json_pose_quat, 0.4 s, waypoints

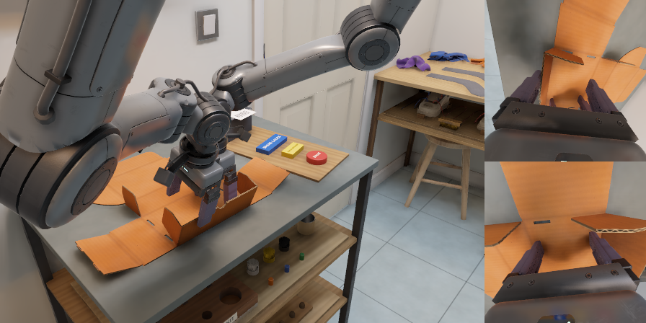R 418 -59 15, 0 0 -100, -100 2 0, 89. L 375 54 75, 31 -1 -95, 95 -5 31, 87. Base. Camera -132 468 522, 58 -66 -48, -76 -65 -2
{"right": {"position": [0.418, -0.059, 0.015], "rotation": [0.001, -0.701, 0.714, 0.000], "gripper": 0.089}, "left": {"position": [0.375, 0.054, 0.075], "rotation": [0.110, 0.716, 0.681, 0.110], "gripper": 0.087}, "base": [0.000, 0.000, 0.000]}

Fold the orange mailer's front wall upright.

{"right": {"position": [0.411, -0.060, 0.004], "rotation": [0.001, -0.704, 0.710, -0.002], "gripper": 0.090}, "left": {"position": [0.389, 0.054, 0.050], "rotation": [0.114, 0.713, 0.682, 0.116], "gripper": 0.086}}
